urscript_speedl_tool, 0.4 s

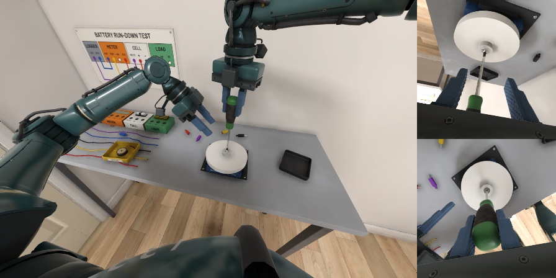R 66 191 352, -1 100 2, 82 2 -57, 29. L 2 260 371, 64 76 -10, 17 -2 99, 56. Base. Camera 1242, 0 65 76, 100 0 0

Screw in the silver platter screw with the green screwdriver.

speedl(in_tool([0.002, -0.006, 0.000, 0.00, 0.00, 2.25]), a=5) # right
rq_move(255) # right
speedl(in_tool([0.000, 0.000, 0.000, 0.00, 0.00, 0.00]), a=5) # left
rq_move(126) # left
set_base([0.000, 0.000, 0.000])
